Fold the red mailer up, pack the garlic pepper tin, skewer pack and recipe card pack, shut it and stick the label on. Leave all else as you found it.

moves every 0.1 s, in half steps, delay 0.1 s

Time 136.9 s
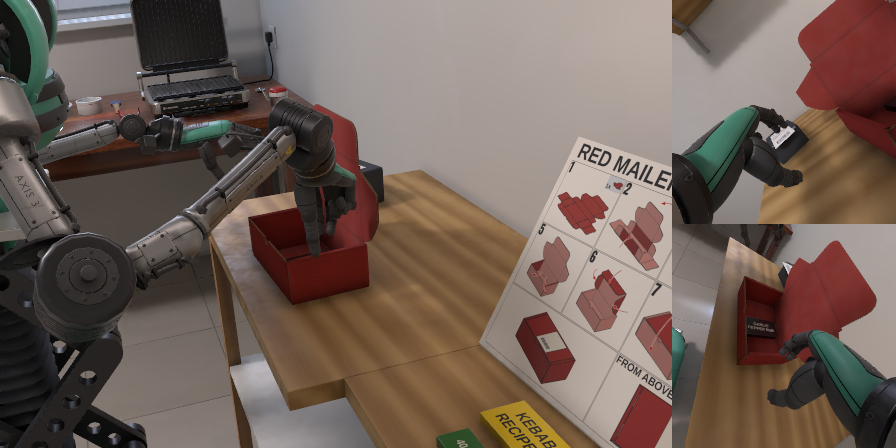C521 R487606503500600500524500597058t515510625i524583625m506583625r490540566l478539560e428580422 L449605598556582511419557485073t515497625i524409626m506409625r490460567l479461559e323585567

R536504399500536500500e458488449
R539506392500534500500e461488456
R543508391498532501500
R545508390498532501500
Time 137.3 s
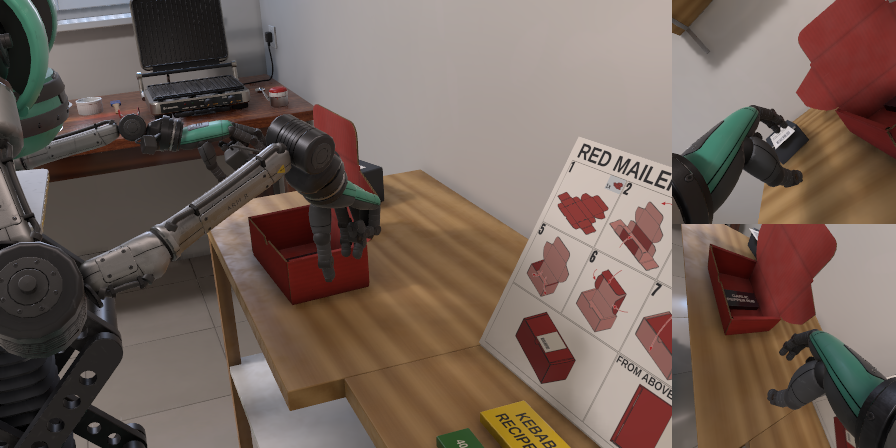C521 R495607482500600501547500588058t515510625i524583625m506583625r490540566l478539560e420577412 L449605598556582511419557485073t515497625i524409626m506409625r490460567l479461559e323585567

R545508390498532501500
R543508391500532500500
R543508391500532500500
R543508391499532498500
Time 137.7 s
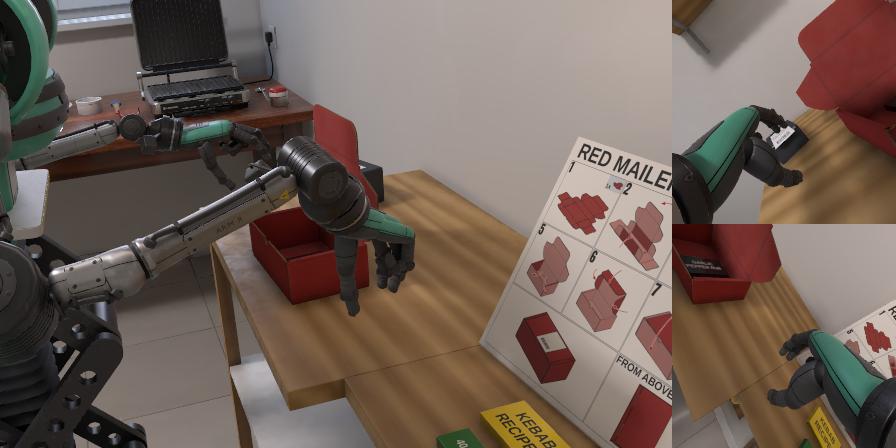C521 R504609459500600501566500575058t515510625i524583625m506583625r490540566l478539560e415574406 L449605598556582511419557485073t515497625i524409626m506409625r490460567l479461559e323585567

R543508391497532499500
R543508391498532501500
R544508392500532500500
R546508392500532500500
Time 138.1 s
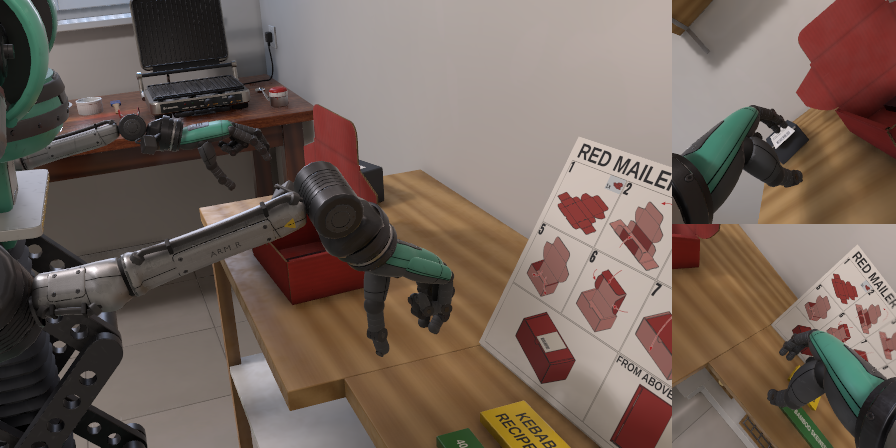C521 R513611436500600501581500558058t515510625i524583625m506583625r490540566l478539560e414572404 L449605598556582511419557485073t515497625i524409626m506409625r490460567l479461559e323585567

R545508390499532498500
R543508391497532499500
R544508392497532499500
R543514395500530500500
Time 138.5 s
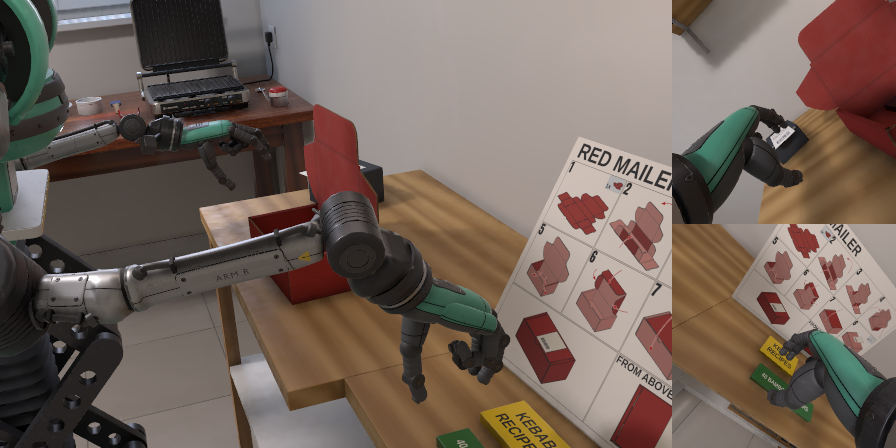C521 R523612414500600500592500538058t515510625i524583625m506583625r490540566l478539560e418570403 L449605598556582511419557485073t515497625i524409626m506409625r490460567l479461559e323585567

R536544409500520500500
R528570429
R515556462
R507522488
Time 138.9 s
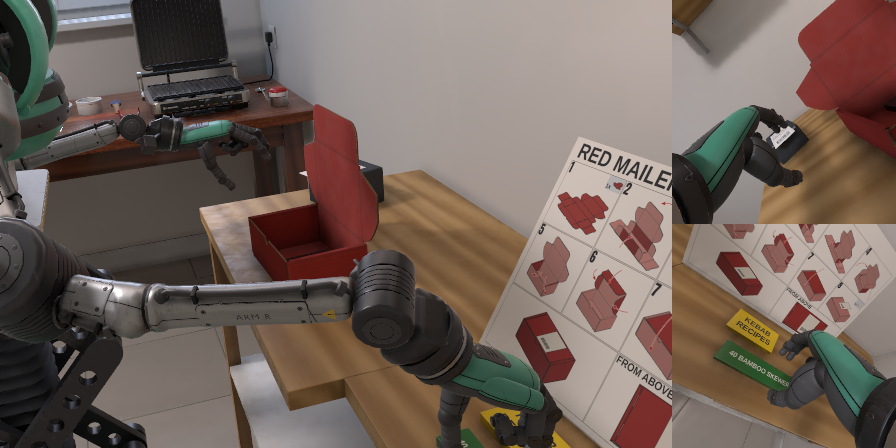C521 R528623399499600501595500530058t515510625i524583625m506583625r490540566l478539560e425569406 L449605598556582511419557485073t515497625i524409626m506409625r490460567l479461559e323585567

hold
R499500503
hold
hold
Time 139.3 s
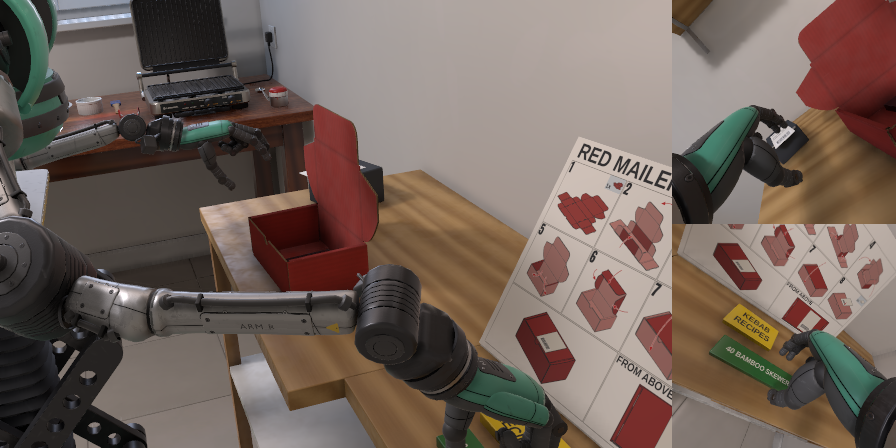C521 R529623399500600500595500530058t515510625i524583625m506583625r490540566l478539560e425569406 L449605598556582511419557485073t515497625i524409626m506409625r490460567l479461559e323585567

R501526502t500502500i500499500m500499500
R502550504t500508499i500496500m500496499r500500499l500501499
R502556504t500503500i500498500m500499500r499500500
R503540501t500508499i500495500m500495499r500500499l501500499
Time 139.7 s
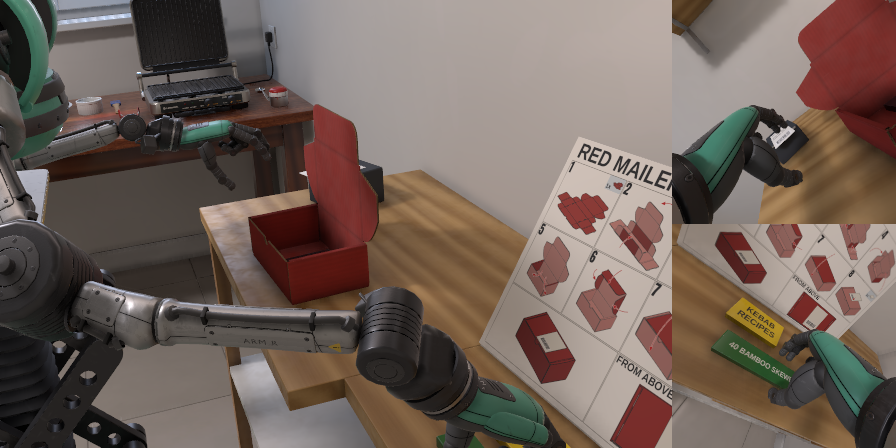C521 R529631399500600500595500530050t515515624i524581625m506580625r490540565l478539559e427571409 L449605598556582511419557485073t515497625i524409626m506409625r490460567l479461559e323585567

R499524503t500497500i500501500m500501500r500500501l501500501
Ri500501500
R498508501
Rt501496501
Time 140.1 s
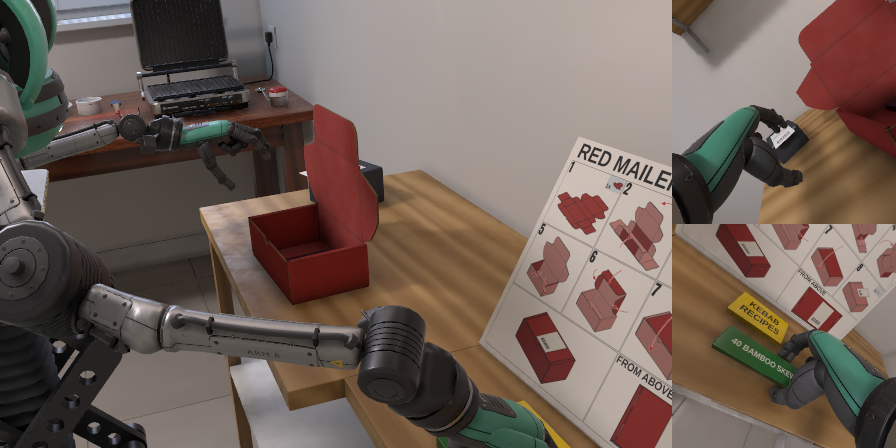C521 R529633400500600500595500530051t514515624i524581625m506581625r490540566l479539560e427571410 L449605598556582511419557485073t515497625i524409626m506409625r490460567l479461559e323585567

Rt501496501
R497506499
R496504500t501501500i500497500m500498500
Rt501504500i500495500m500496500
R497504499i500495500m500496500
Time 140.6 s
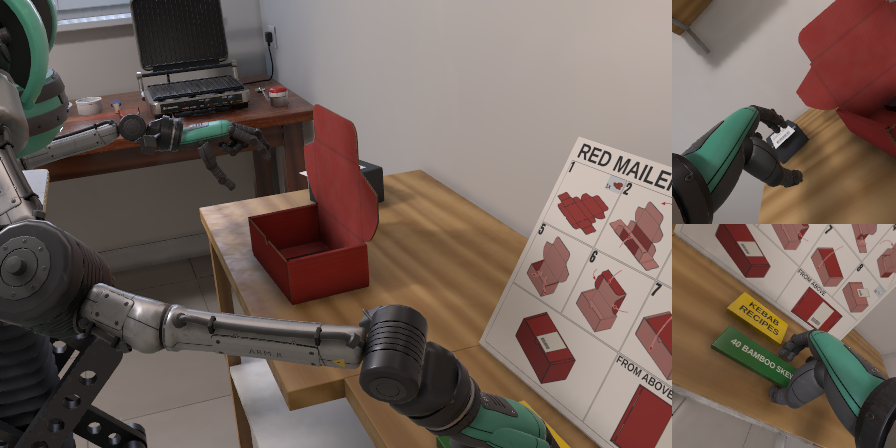C521 R529633400500600500595500530050t514515624i524580625m506580625r490540566l479539560e427571409 L449605598556582511419557485073t515497625i524409626m506409625r490460567l479461559e323585567

Rt500504500i500495500m500496500
Rt500504500i500495500m500496500
Rt500504500i500495500m500496500
Rt500505500i500495500m500496500
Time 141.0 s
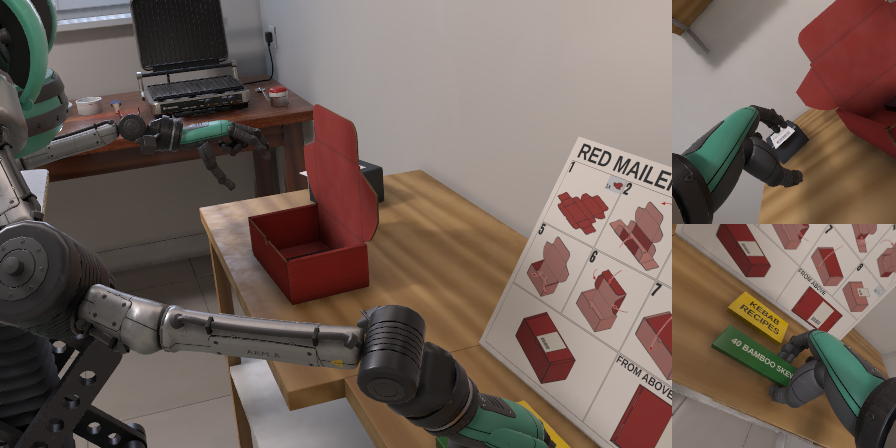C521 R529633399500600500595500530043t515516624i524573625m506575625r490540566l479539560e427571409 L449605598556582511419557485073t515497625i524409626m506409625r490460567l479461559e323585567

Ri500495500m500496500
Rt500506500i500495500m500496501
Rt500501500i499500500m500496501
Ri500501500m500495500
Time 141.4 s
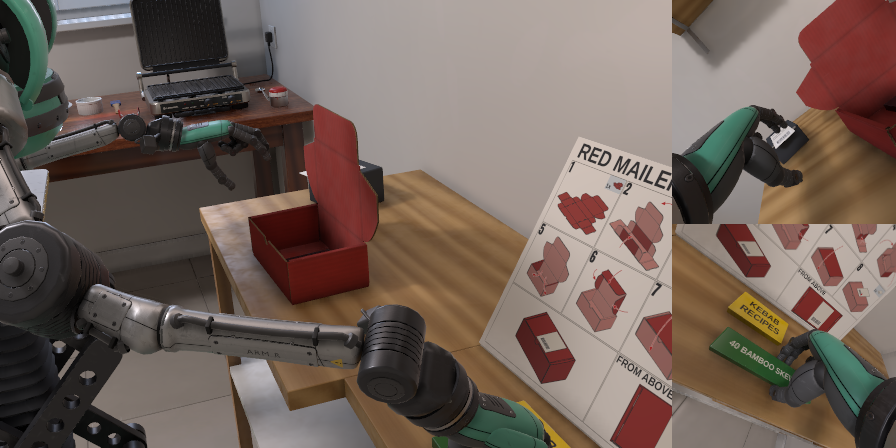C521 R529633399499600500595500530038t514517625i524569626m506570625r490540566l479539560e427571409 L449605598556582511419557485073t515497625i524409626m506409625r490460567l479461559e323585567

Rm500494500
Rt501509499i500495499m500497499r500500499l500500499
Rt501516498i499492499m500495498r500500497l500500497
Rt502522496i499490498m500493497
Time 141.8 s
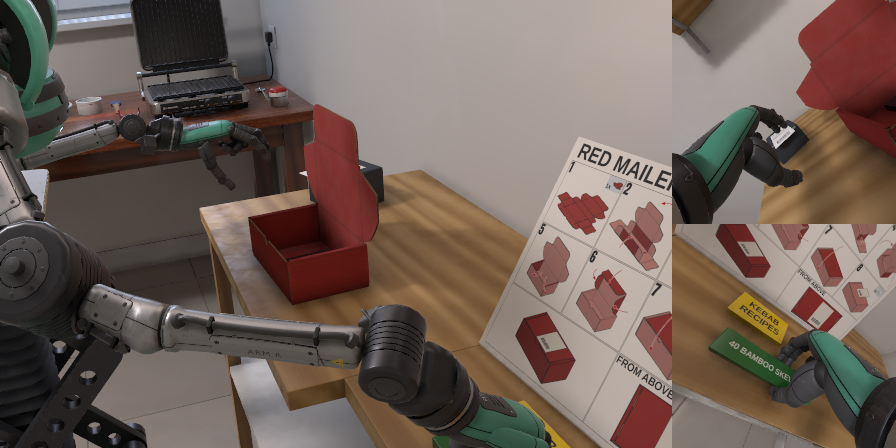C521 R529633399500600500595500530037t515516625i524568625m506568626r490540566l479539559e427571409 L449605598556582511419557485073t515497625i524409626m506409625r490460567l479461559e323585567

Ri499492498r500500497
Rt502521496i499491498m499492497r500500497l501500498
Rl501501498
Rr500500497l501501498
R500500500r500500497l500500498
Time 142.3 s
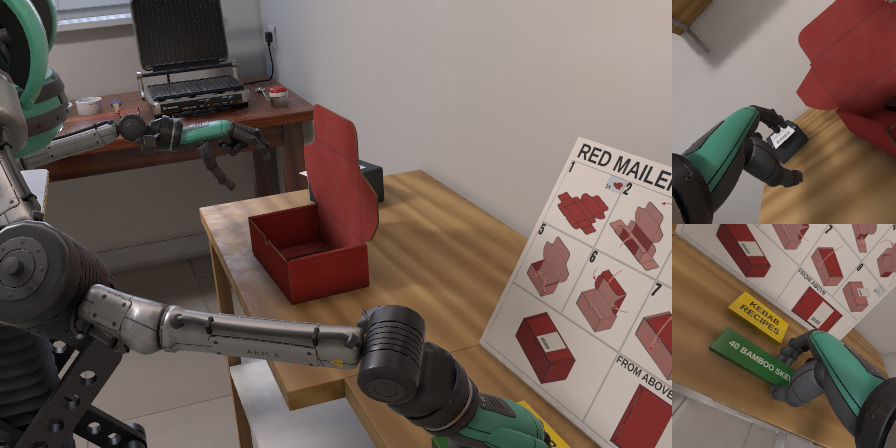C521 R529633399500600500595500530035t515518625i524567626m506567625r490540561l479540555e427571409 L449605598556582511419557485073t515497625i524409626m506409625r490460567l479461559e323585567

R500480500
R499454503r500501497l500500498
R493434519
R481434540
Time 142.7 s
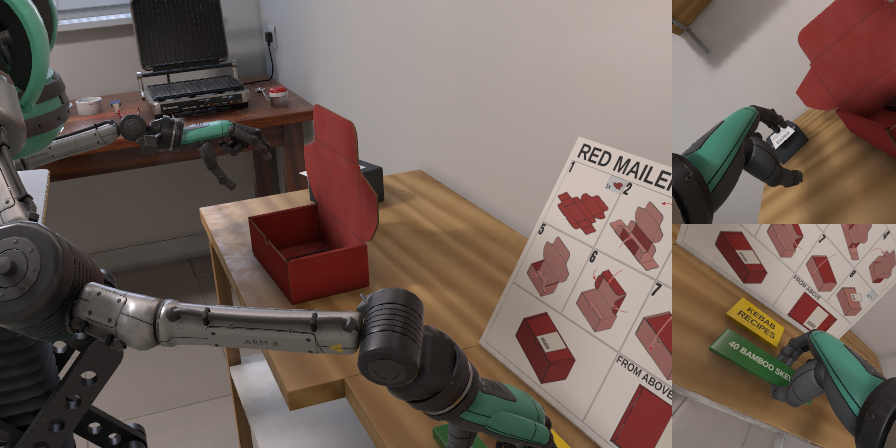C521 R528625401500600500595500530034t515518625i524568626m506568625r490541558l479540553e424570407 L450605598556582511419557485073t515497625i524409626m506409625r490460567l479461559e323585567

R469452570t501520496r500501498l500501498
R461472594
R456486608501498502500
R456486608r499502499l500501499e461526512
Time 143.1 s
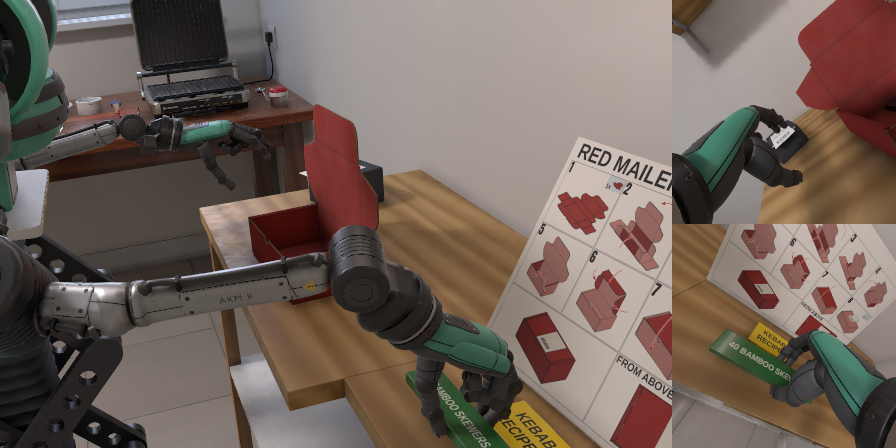C521 R521618418500600500595500530034t514518625i524568626m506568625r490542556l478541551e415573405 L449605598556582511419557485073t515497625i524409626m506409625r490460567l479461559e323585567

R456486608
R456486608
R456484608500498500500
R456486608
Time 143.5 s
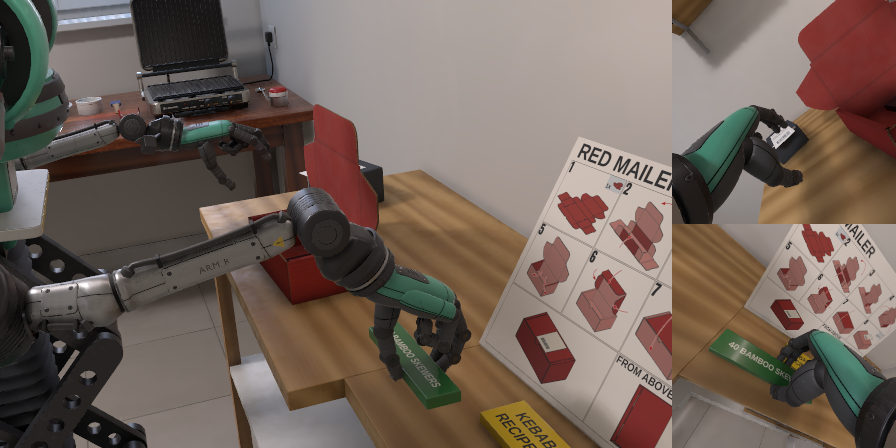C521 R512615440500600499595500531034t514518625i524568626m506568625r490543555l478542550e409578408 L449605598556582511419557485073t515497625i524409626m506409625r490460567l479461559e323585567

R453486607
R455486606501498502500
R456486608
R457486609
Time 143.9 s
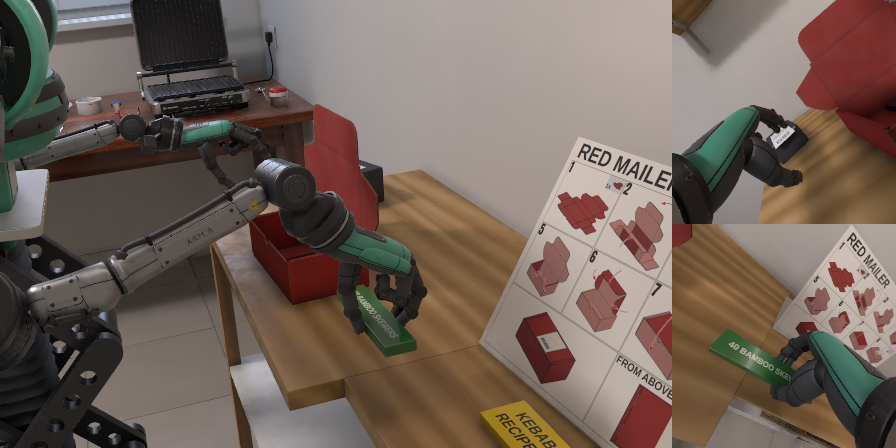C521 R502612462500600499595500532034t514518625i524568626m506568625r490543555l478542550e408582413 L449605598556582511419557485073t515497625i524409626m506409625r490460567l479461559e323585567

R456486608
R456486608503498501500
R459488608503496501500
R459492608
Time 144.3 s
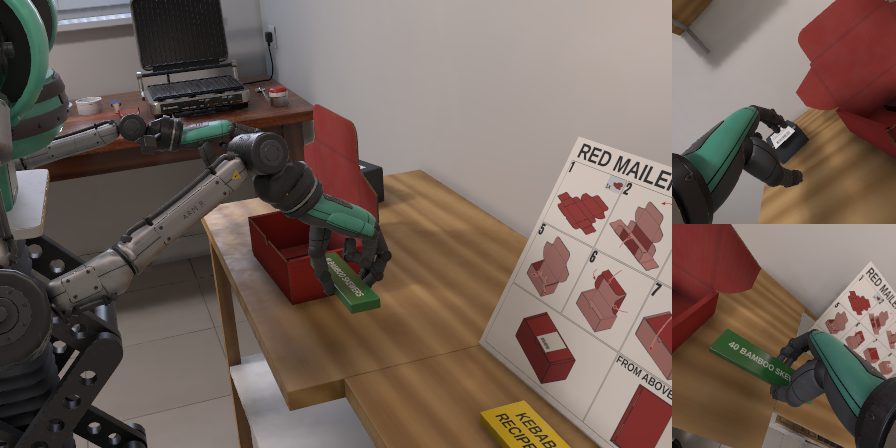C521 R493609485500600500594500533034t514518625i524568626m506568625r490543555l478542550e410587422 L449605598556582511419557485073t515497625i524409626m506409625r490460567l479461559e323585567

R459496608500496500500
R460498610
R460500610501496502500
R460500610501496502500
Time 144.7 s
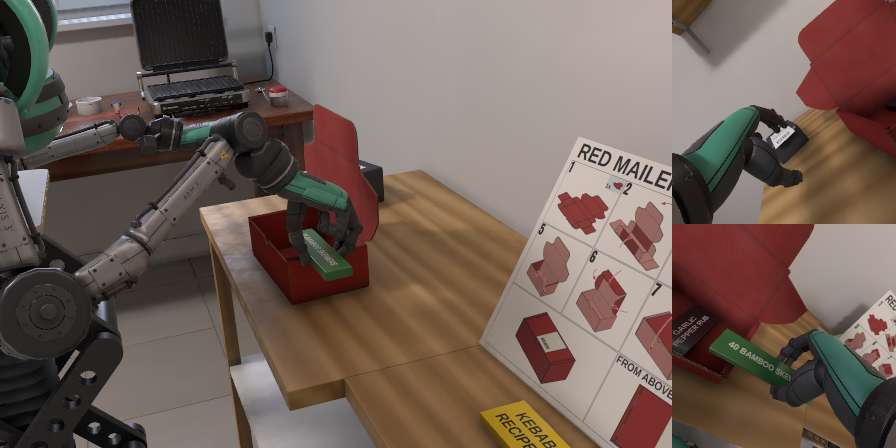C521 R485609507500600500594500535034t514518625i524568626m506568625r490543555l478542550e414592435 L449605598556582511419557485073t515497625i524409626m506409625r490460567l479461559e323585567

R461502609
R467504611500498500500
R475508614e536496569
R480512607e556484551
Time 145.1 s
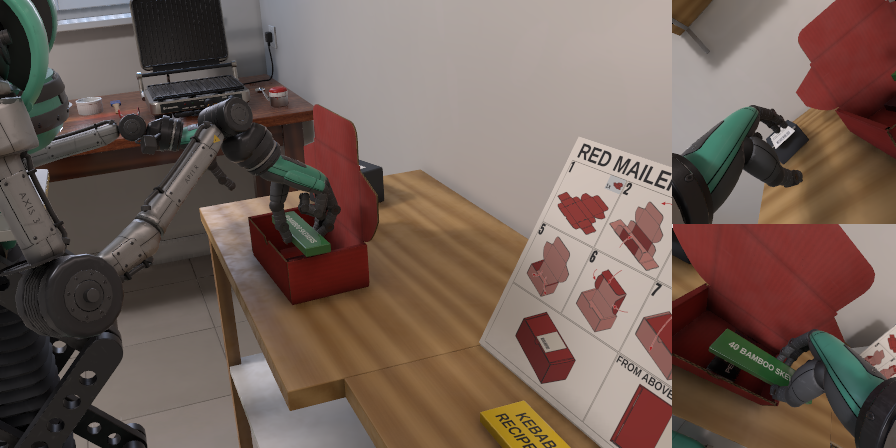C521 R477610530500600500593500536034t514518625i524568626m506568625r490543555l478542550e418593451 L449605598556582511419557485073t515497625i524409626m506409625r490460567l479461559e323585567

R490510567e542486528
R496504524e518494509
hold
hold
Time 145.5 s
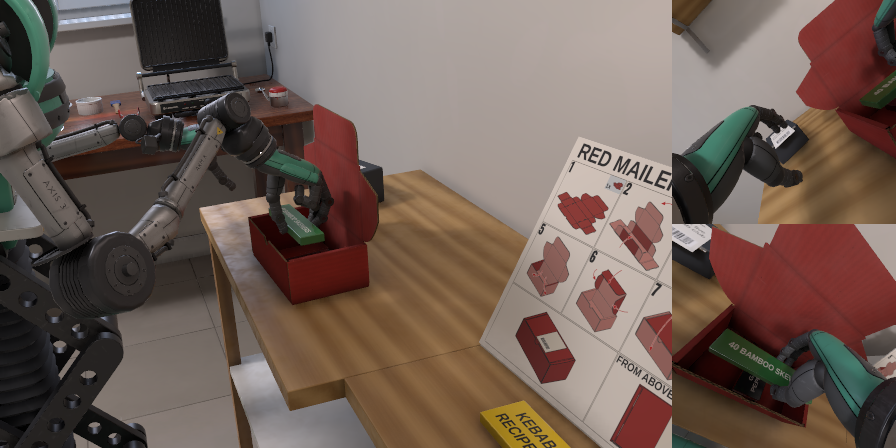C521 R476611539500600500593500536034t514518625i524568626m506568625r490543555l478542550e424591455 L449605598556582511419557485073t515497625i524409626m506409625r490460567l479461559e323585567

hold
hold
R510522506e517492490
R516544510e521490488
